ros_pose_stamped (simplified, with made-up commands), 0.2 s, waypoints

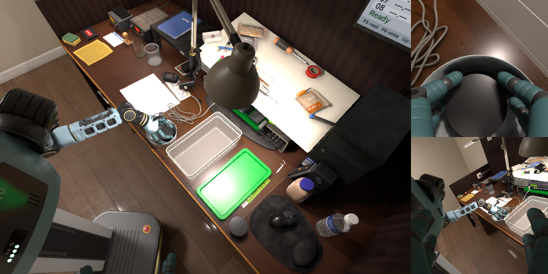R 381 -62 474, -28 94 -19, 91 20 -38, 112, tips 19 -66 131, 19 66 131, -19 66 131, -19 -66 131. L 294 477 35, 59 9 -80, 16 -99 1, 40, tips 19 29 131, 19 -28 131, -19 -49 132, -19 47 132. Camera 507 -47 900, -4 51 -86, 100 6 -1
right_pose: {position: {x: 0.3813, y: -0.0624, z: 0.4735}, orientation: {x: -0.571, y: -0.518, z: -0.272, w: 0.576}}
right_gripper: {position: 0.1117}
right_thumb: {thumb_x: 0.0186, thumb_y: -0.0658, thumb_z: 0.1312}
right_index: {index_x: 0.0186, index_y: 0.0657, index_z: 0.1312}
right_middle: {middle_x: -0.0186, middle_y: 0.0657, middle_z: 0.1312}
right_ring: {ring_x: -0.0186, ring_y: -0.0657, ring_z: 0.1312}
left_pose: {position: {x: 0.2941, y: 0.4772, z: 0.0346}, orientation: {x: -0.946, y: -0.075, z: -0.315, w: 0.022}}
left_gripper: {position: 0.0400}
left_thumb: {thumb_x: 0.0186, thumb_y: 0.0286, thumb_z: 0.1309}
left_index: {index_x: 0.0186, index_y: -0.0276, index_z: 0.1309}
left_middle: {middle_x: -0.0186, middle_y: -0.0491, middle_z: 0.1317}
left_ring: {ring_x: -0.0186, ring_y: 0.0471, ring_z: 0.1319}

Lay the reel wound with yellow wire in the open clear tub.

right_pose: {position: {x: 0.3812, y: -0.0625, z: 0.4736}, orientation: {x: -0.571, y: -0.518, z: -0.273, w: 0.575}}
left_pose: {position: {x: 0.2940, y: 0.4769, z: 0.0359}, orientation: {x: -0.946, y: -0.075, z: -0.316, w: 0.022}}
left_gripper: {position: 0.0402}
left_thumb: {thumb_x: 0.0186, thumb_y: 0.0288, thumb_z: 0.1306}
left_index: {index_x: 0.0186, index_y: -0.0280, index_z: 0.1309}
left_middle: {middle_x: -0.0186, middle_y: -0.0504, middle_z: 0.1310}
left_ring: {ring_x: -0.0186, ring_y: 0.0498, ring_z: 0.1310}
